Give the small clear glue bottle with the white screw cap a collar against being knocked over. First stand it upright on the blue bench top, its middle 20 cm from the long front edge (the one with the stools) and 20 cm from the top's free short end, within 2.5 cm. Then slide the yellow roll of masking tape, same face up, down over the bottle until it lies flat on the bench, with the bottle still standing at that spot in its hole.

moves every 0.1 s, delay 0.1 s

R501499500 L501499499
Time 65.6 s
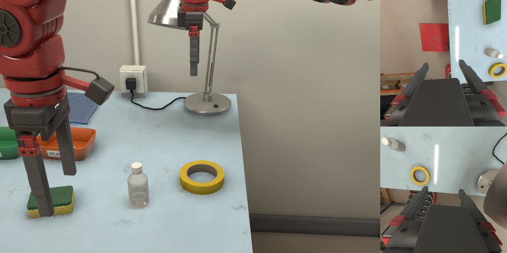C529 R500590483500600500506500600080e548528490 L451592360500600500506500600080e492495354

R500499491 L502499500
R497500478
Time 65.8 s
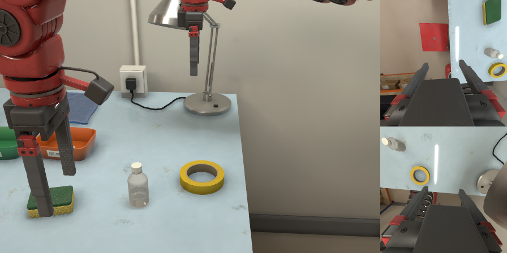C529 R500590483500600500506500600080e548528490 L451592360500600500506500600080e492495354

R492504461500499502500
R486510448500498504500
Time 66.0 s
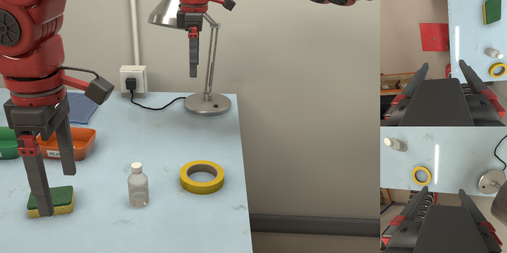C529 R500591479500600500506500600080e548528489 L451592360500600500506500600080e492495354

R480519442500497507500
R476527441500496509500
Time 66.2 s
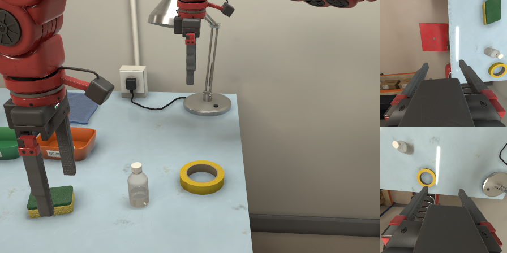C529 R497593470498600500505500600080e546530486 L451592360500600500506500600080e492495354

R473533445499495511500
R472537447499494512500
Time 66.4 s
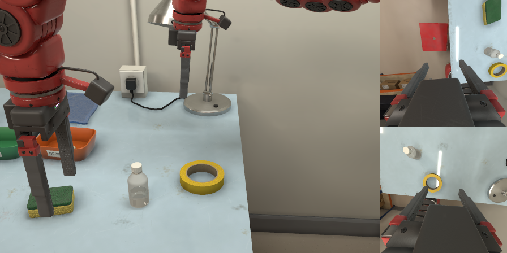C529 R493597461493600500503500600080e544534480 L451592360500600500506500600080e492495354

R471538449499494513500
R470537448500494514500
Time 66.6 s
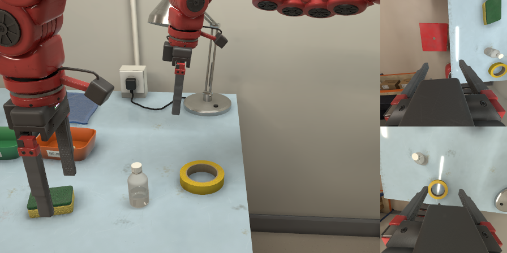C529 R488604452487599499500501600080e543539474 L451592360500600500506500600080e492495354

R470538449500494514500
R472538450500494513500
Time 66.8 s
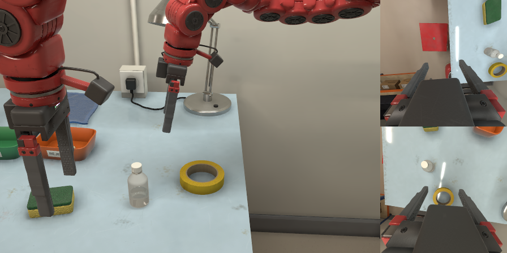C529 R483610443480598498496501600080e542544467 L451592360500600500506500600080e492495354

R475533455500494512500
R480525465500495510500
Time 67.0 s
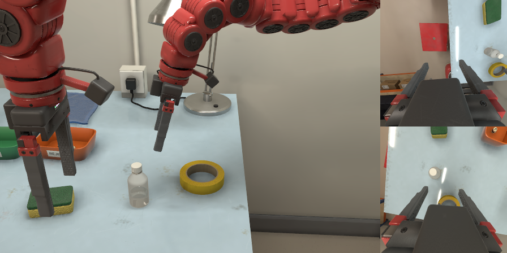C529 R478617435473596497493501600080e541548461 L451592360500600500506500600080e492495354

R487515477
R494508489500498504500
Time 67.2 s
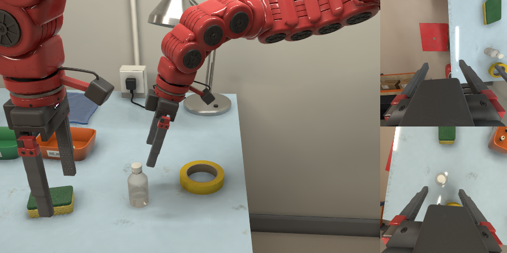C529 R475621429469595497490500599080e541552455 L451592360500600500506500600080e492495354

hold
hold
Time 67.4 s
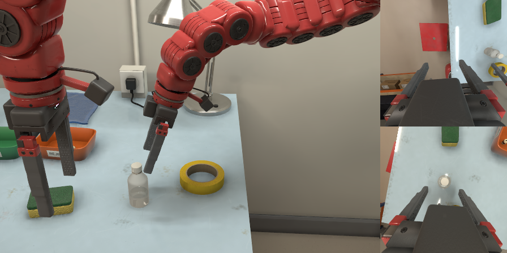C529 R473623427467594496489500599080e541553452 L451592360500600500506500600080e492495354

hold
hold
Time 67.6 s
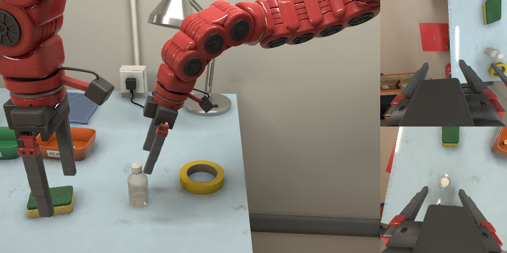C529 R473623427466594496488500599080e541554452 L451592360500600500506500600080e492495354

hold
R501497501
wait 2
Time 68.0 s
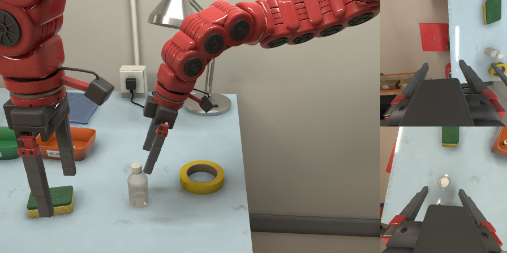C529 R473623427466594496488500599080e541554453 L451592360500600500506500600080e492495354

hold
R500501500
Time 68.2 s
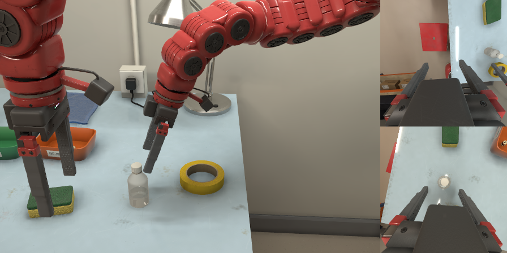C529 R473622427466594496489500599080e541554453 L451592360500600500506500600080e492495354

R496512500
R490525500500501500494
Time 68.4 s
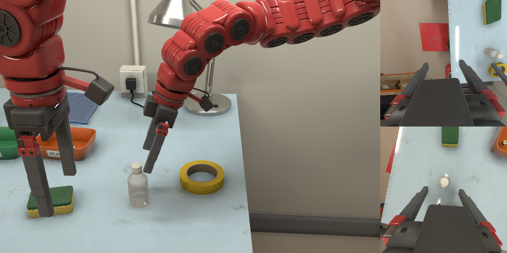C529 R473623427466594496489500599080e541554453 L451592360500600500506500600080e492495354

R485540499
R482549499500501501490
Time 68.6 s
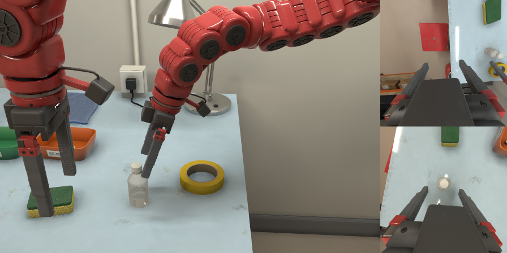C529 R471627427466594496489500599080e540555451 L451592360500600500506500600080e492495354

R486546499
R490535499
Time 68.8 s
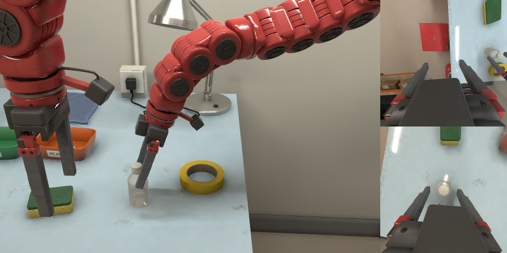C529 R468636427467594496490500599070e538558446 L451592360500600500506500600080e492495354

R496519499501499501470
R499508499
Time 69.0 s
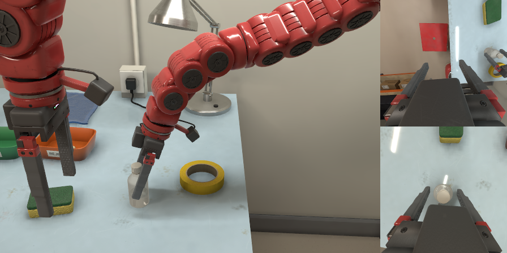C529 R466642427466594496490500599063e536559441 L451592360500600500506500600080e492495354

hold
hold
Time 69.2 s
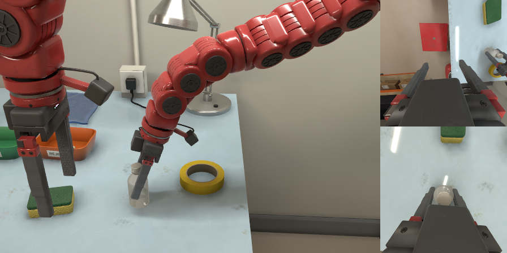C529 R465643426466594496489500599045e535560439 L451592360500600500506500600080e492495354

hold
R501501501500501500494
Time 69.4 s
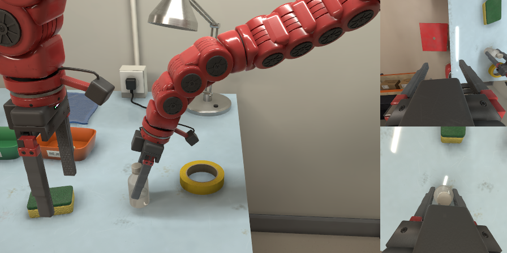C529 R466643426466594496488500599045e535560439 L451592360500600500506500600080e492495354

R501495502
R501486501
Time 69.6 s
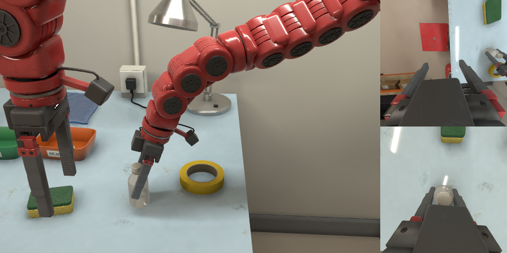C529 R466643426466594496489500599044e535560439 L451592360500600500506500600080e492495354

R501477501500500500500
R502474500
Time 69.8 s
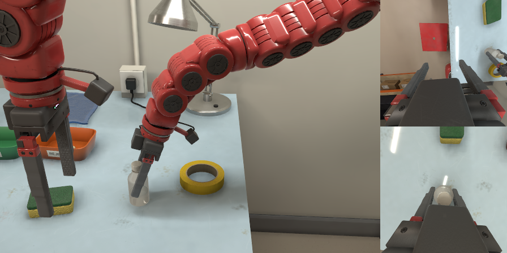C529 R466641427466594497489500599044e535559439 L451592360500600500506500600080e492495354

R501478499
R501487500
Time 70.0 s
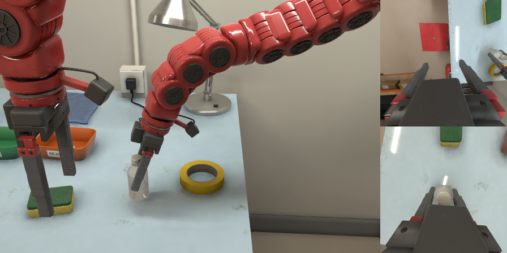C529 R466636426466594497489500599044e536558442 L451592360500600500506500600080e492495354

hold
hold
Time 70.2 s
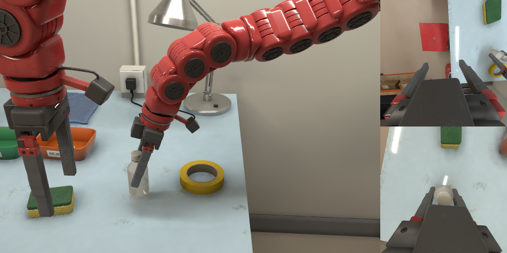C529 R466634426466594496489500599044e536557443 L451592360500600500506500600080e492495354

hold
hold
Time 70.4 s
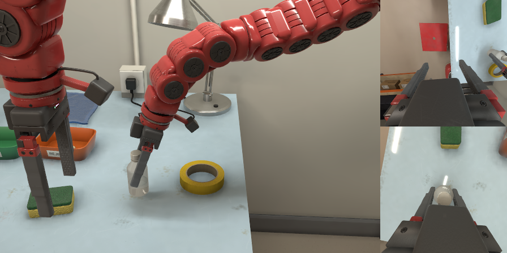C529 R466635426466594496489500599044e536557443 L451592360500600500506500600080e492495354

R512499491
R523502481
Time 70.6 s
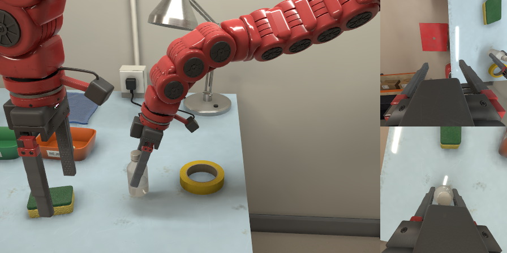C529 R466634426466594496489500599044e536557443 L451592360500600500506500600080e492495354

R534509471
R536516469
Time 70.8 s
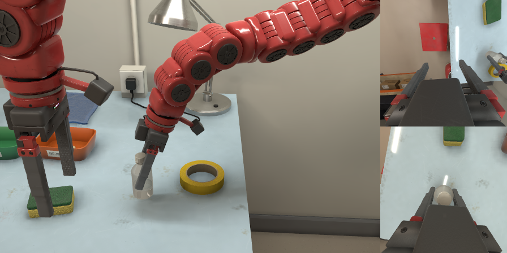C529 R470635423466594497489500599044e538558443 L451592360500600500506500600080e492495354

R528522477
R517523486500500500526
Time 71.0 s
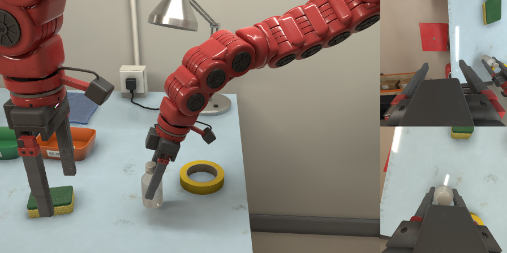C529 R476638418465594497489500599044e542561443 L451592360500600500506500600080e492495354

R506515494
R502507498
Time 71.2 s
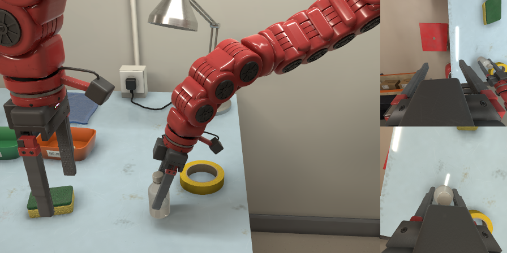C529 R478642416466594497489499599045e544564441 L451592360500600500506500600080e492495354

hold
R501499501
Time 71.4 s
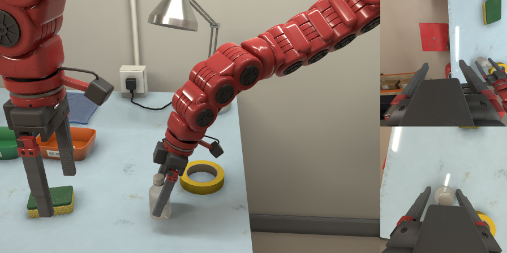C529 R478643415466594497489500599070e545564440 L451592360500600500506500600080e492495354

hold
hold
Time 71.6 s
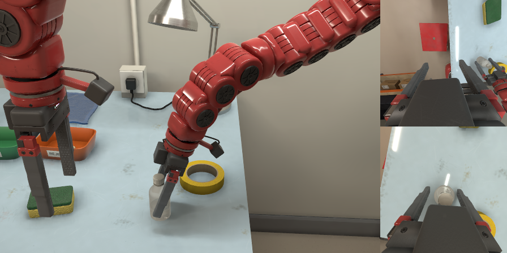C529 R478643415466594497489500599070e545564440 L451592360500600500506500600080e492495354

hold
R513494502
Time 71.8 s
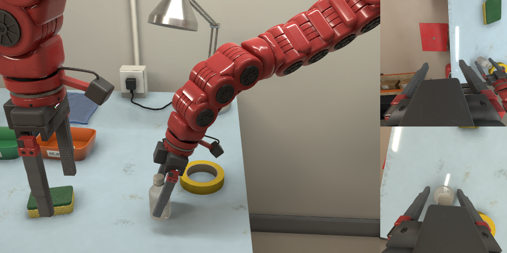C529 R478643416466594497489500599070e545564440 L451592360500600500506500600080e492495354

R528489505500500499494e516499522
R545485514500500497500e525497537
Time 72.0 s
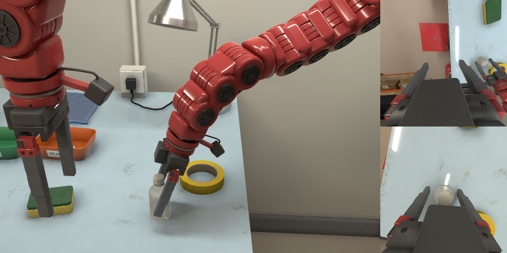C529 R480643416466594497489499599070e545564440 L451592360500600500506500600080e492495354

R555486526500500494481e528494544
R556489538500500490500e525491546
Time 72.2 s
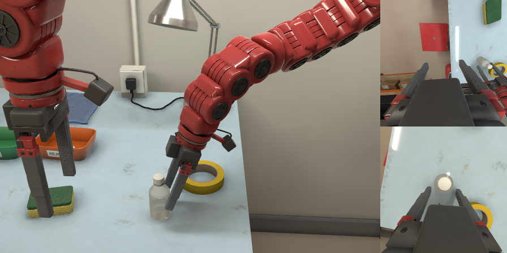C529 R487640418467594497489499599057e549564446 L451592360500600500506500600080e492495354

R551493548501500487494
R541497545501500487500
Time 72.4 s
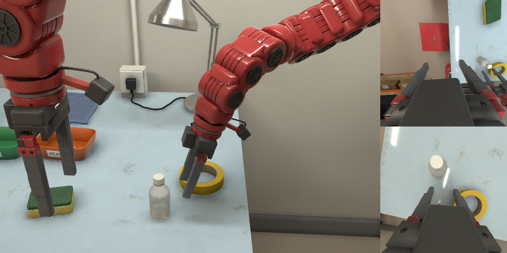C529 R496638424471596497489500599045e554563454 L451591360500600500506500600080e492495354

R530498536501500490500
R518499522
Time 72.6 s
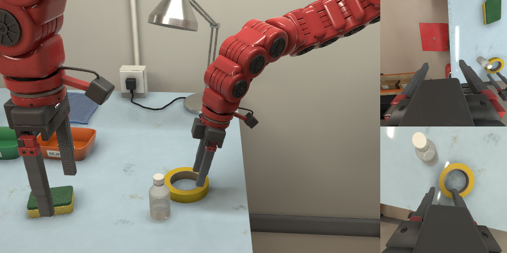C529 R503638432478598498489500599045e557561461 L451592360500600500506500600080e492495353

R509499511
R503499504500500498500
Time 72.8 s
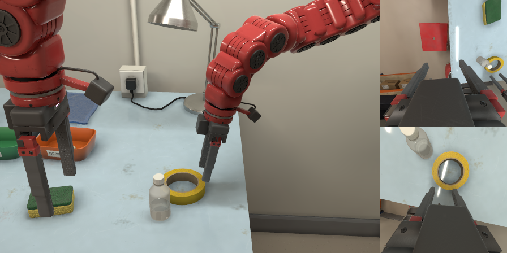C529 R506638436481598498489500599045e559560464 L451592360500600500506500600080e492495354

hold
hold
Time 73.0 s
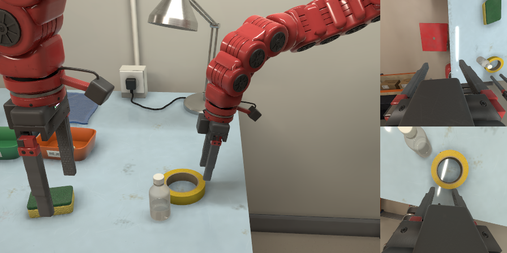C529 R506638436482598498489500599045e559560465 L451592360500600500506500600080e492495354

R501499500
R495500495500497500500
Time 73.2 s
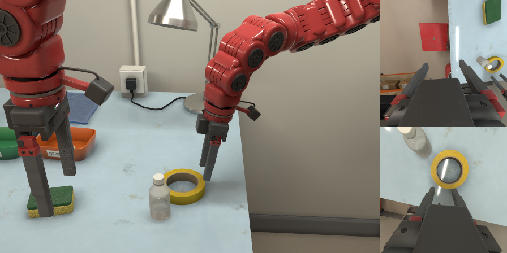C529 R506638436483599498489500599045e558560465 L451592360500600500506500600080e492495354

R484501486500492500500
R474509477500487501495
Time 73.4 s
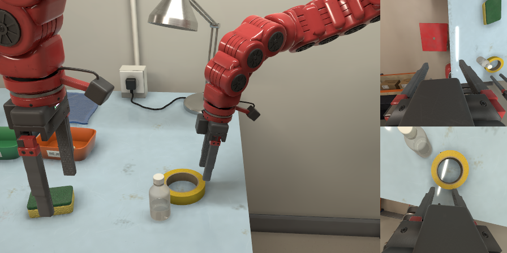C529 R505638435483599498488500599045e558560464 L451592360500600500506500600080e492495354

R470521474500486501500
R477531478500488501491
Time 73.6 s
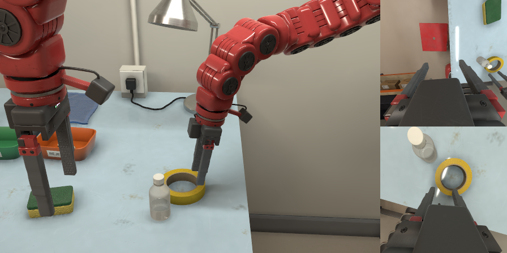C529 R500639431483598496480501598044e554560461 L451592360500600500506500600080e492495354

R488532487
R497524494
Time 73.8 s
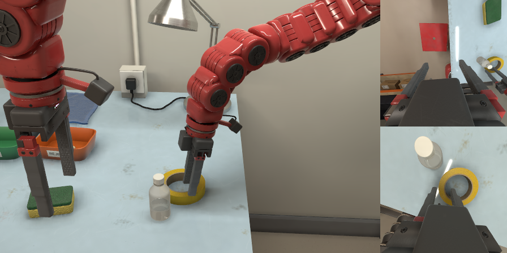C529 R496645428483598495473501596036e550562455 L451592360500600500506500600080e492495354

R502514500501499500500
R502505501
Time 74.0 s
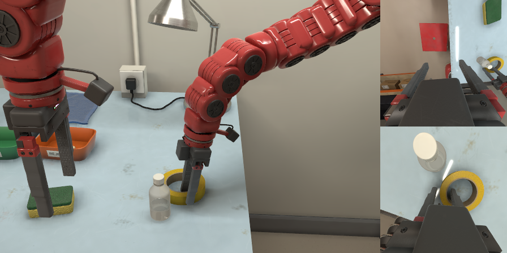C529 R495649427483598494472501596036e549565452 L451592360500600500506500600080e492495354

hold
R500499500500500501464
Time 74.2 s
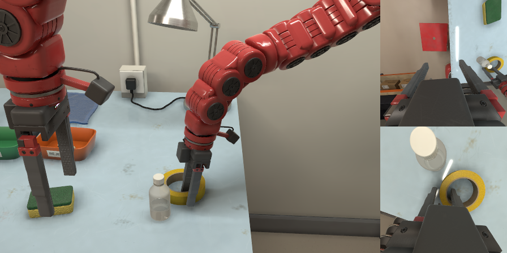C529 R496650427484599495472500596036e549565451 L451592360500600500506500600080e492495354

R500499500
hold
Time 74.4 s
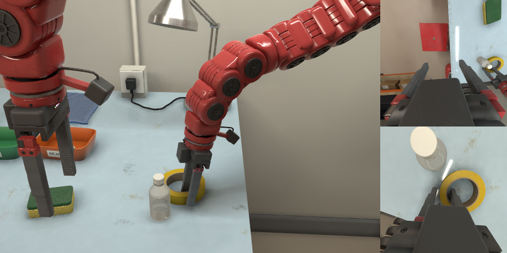C529 R495650427483598495472500596028e549565451 L451592360500600500506500600080e492495354

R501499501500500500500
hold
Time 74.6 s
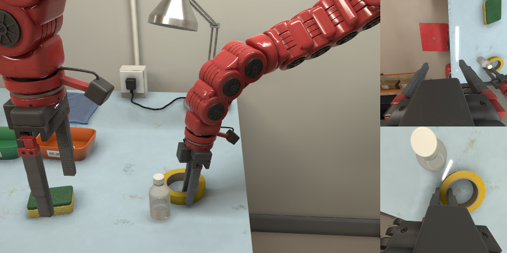C529 R495650427483598495472500596018e549565451 L451592360500600500506500600080e492495354

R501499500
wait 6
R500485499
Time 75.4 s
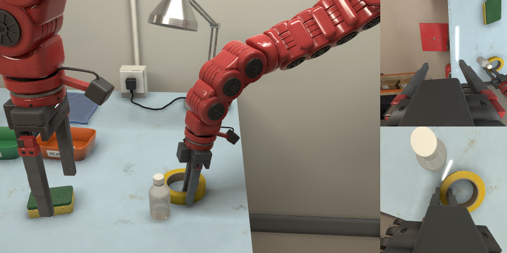C529 R495650427483598495472500596018e549565451 L451592360500600500506500600080e492495354

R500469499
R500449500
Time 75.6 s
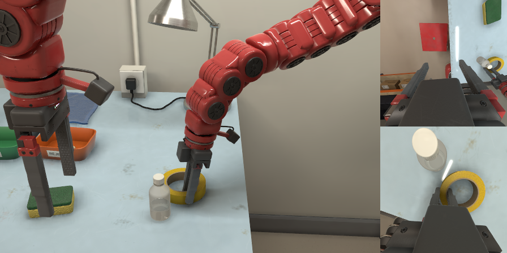C529 R495648427483598495472500596018e549565451 L451592360500600500506500600080e492495354

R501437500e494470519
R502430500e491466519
